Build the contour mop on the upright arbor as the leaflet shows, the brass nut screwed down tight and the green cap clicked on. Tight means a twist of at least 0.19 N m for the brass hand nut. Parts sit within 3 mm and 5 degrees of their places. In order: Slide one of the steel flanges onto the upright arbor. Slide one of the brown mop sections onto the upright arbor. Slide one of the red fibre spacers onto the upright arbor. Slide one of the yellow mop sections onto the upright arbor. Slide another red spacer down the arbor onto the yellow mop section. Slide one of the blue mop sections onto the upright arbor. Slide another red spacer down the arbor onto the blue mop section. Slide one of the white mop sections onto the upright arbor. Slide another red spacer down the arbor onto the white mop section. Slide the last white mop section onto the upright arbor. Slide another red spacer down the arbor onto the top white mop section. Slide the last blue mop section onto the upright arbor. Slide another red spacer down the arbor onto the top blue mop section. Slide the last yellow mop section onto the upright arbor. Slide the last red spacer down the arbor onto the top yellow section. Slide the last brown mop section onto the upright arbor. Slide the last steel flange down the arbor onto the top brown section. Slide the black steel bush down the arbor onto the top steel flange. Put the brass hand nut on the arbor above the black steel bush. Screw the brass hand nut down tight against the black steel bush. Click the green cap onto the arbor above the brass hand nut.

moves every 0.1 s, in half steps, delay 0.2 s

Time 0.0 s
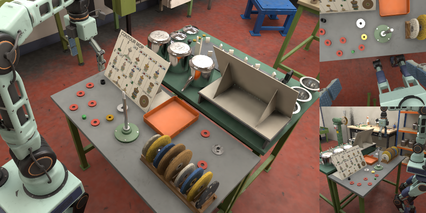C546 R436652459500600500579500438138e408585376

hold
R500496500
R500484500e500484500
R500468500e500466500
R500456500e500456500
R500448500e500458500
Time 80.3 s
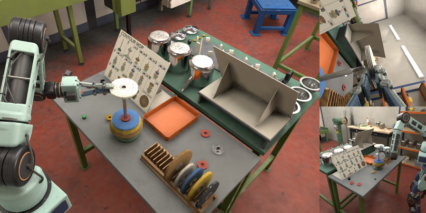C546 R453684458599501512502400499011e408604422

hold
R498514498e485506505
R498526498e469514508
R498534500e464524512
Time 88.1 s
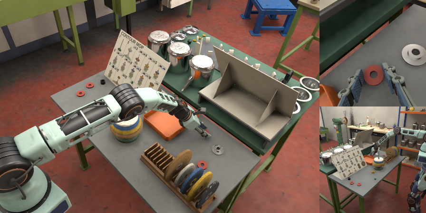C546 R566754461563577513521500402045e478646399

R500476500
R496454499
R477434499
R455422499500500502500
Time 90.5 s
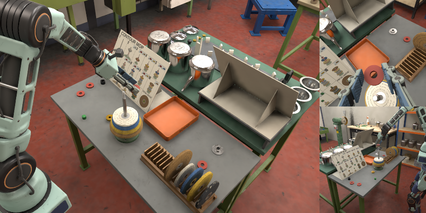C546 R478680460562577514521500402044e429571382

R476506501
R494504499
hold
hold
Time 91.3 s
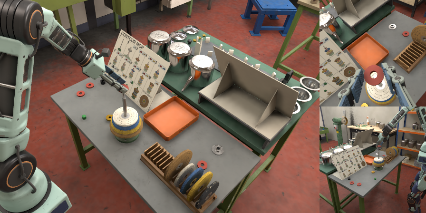C546 R467681460562577514521500402044e425570383

R500538498
R500542498
R500542500
R498544500
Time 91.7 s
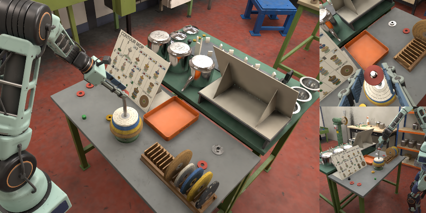C546 R467689460563577514521500402044e428573387

R498552500
R500562500
R500568500
R498570498
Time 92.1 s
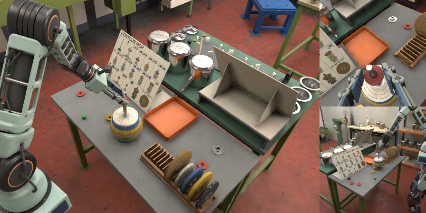C546 R467698460563577514521500402044e430578394

R498568500
R498562500
R498548498e515532525
R498532498
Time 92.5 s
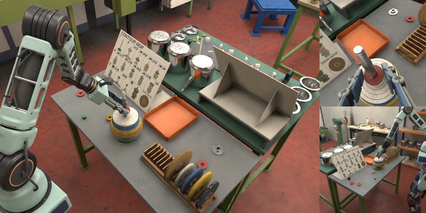C546 R467715460563576514521500402044e431586404

R500516498
R498506500
hold
hold
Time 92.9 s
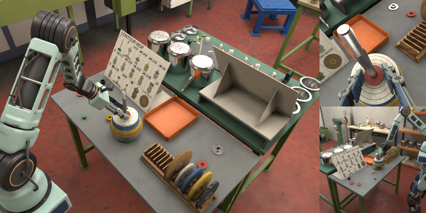C546 R467721460563576514521501402044e434591408

R498500500498500500517
hold
R500498500500500500500
hold
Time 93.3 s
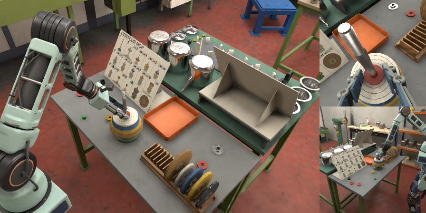C546 R466721460563577513521500402051e434591408

R493492497
R481480496
R467470488498498502500
R459464478495494505500
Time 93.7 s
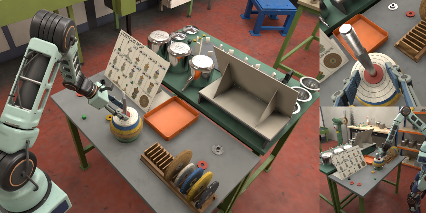C546 R465720459563577514521500402062e433591407

R468464456492490510460
R488472431489486515460
R519480416489486517460
R547484421489488517469
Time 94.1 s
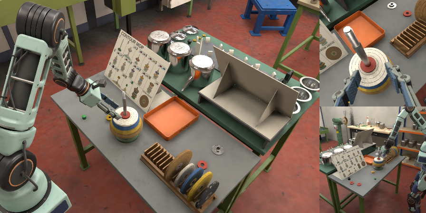C546 R458712452558581514528497404056e430583400

R569484427487488515500
R578486433488490513500
R581488436490490512500
R579488437490490512500
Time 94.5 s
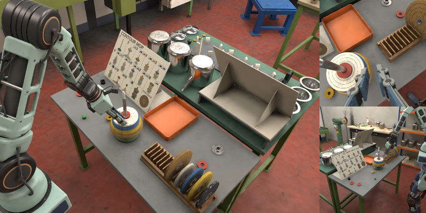C546 R467709437548587513536493407019e433573384

R581490436492490512500
R581492436494490509500e539498443
R581494436494488509500
R579496437496488509500
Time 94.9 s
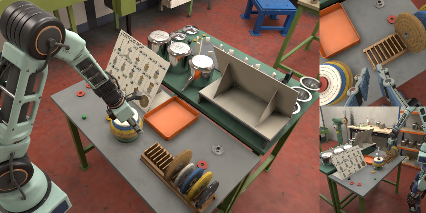C546 R487706421537592510545491411019e439569371

R578498435497488507500
R576502433499486506500
R578506431500486508500
R578506431501486506500
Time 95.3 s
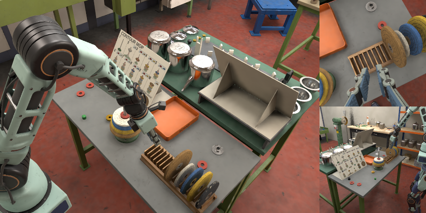C546 R502706409531595510552492415019e448571358

R574506434503486505500e549534412
R569508437503486505500e547540411
R558510447503488505500e538540429
R540512465501490504500e528534449
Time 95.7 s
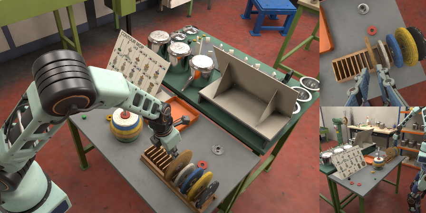C546 R520707392523596515562497422019e460577340

R521510483500492502500e519522472
hold
hold
hold
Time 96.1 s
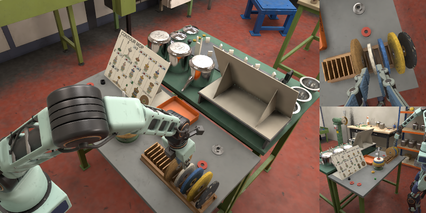C546 R528709386519597517568500426019e467584328

R501512504
R504528507
R508542511
R510550510
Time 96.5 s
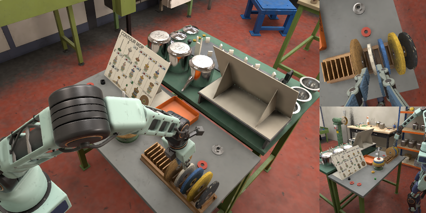C546 R528711386519597517568500426019e467585328

R510558510
R510554510
R508544509
R505530505
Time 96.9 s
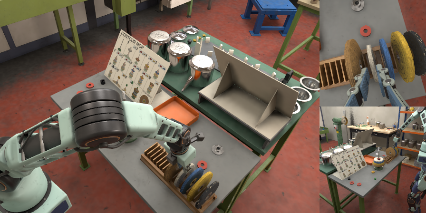C546 R530723388519597517568500426019e474591332

R502514502
R500504500
hold
hold
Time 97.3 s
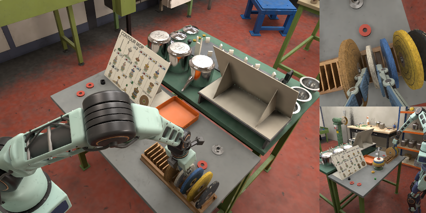C546 R531728390519597517568500426019e478595336

R500500500500500500481
hold
hold
hold
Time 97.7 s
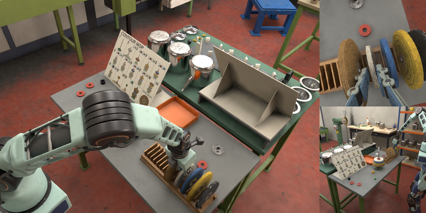C546 R531728389519597517567500426015e477595336

hold
hold
R500496500
R500478500
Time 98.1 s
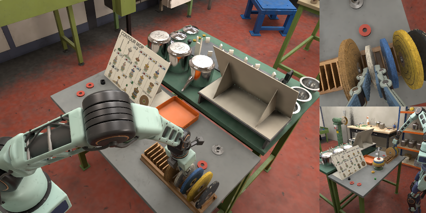C546 R531728389519597517568500426011e478595336

R502454500e481482477
R500426500e469470470
R500404500500500498500e456456474
R495394505496496489500
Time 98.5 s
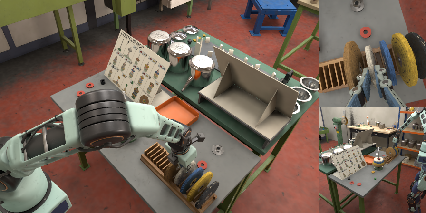C546 R531721389519597517567500426011e475592334

R486394513492492479500
R478404523488490472500
R473416528483488469500
R466434534483486469500
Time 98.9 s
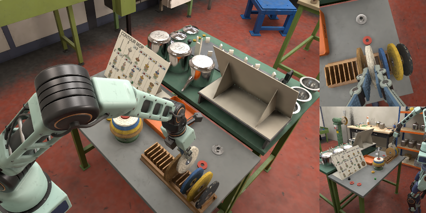C546 R530698391530594514570489429011e462579333

R459448537483486469500e416460556
R449466541486486470500e429472550
R441478549486486470500e442480547
R434486557486486470500e461490541
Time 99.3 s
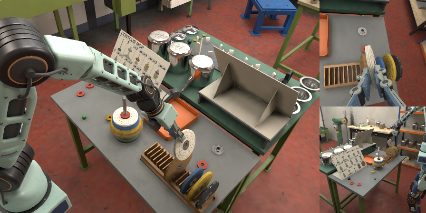C546 R521685399551586507570463439011e442566347

R429490562485484468500e481498537
R429492564485484468500
R424492567487484468500
R426494566488486470500
